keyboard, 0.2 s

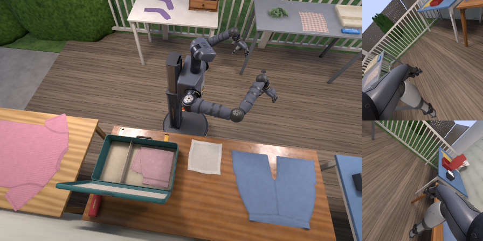R 646 1139 801, 0 100 0, 97 0 -26, 96, tips 15 -12 123, 21 106 124, 4 106 125, -13 107 122, -28 104 102. L 524 1156 1281, 0 100 0, -97 0 26, 96, tips 15 12 123, 21 -106 124, 4 -106 125, -13 -107 122, -28 -104 102. Base. Camera 1392, 0 88 47, 100 0 0

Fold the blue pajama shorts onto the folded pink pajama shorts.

B 11 0 -0.2
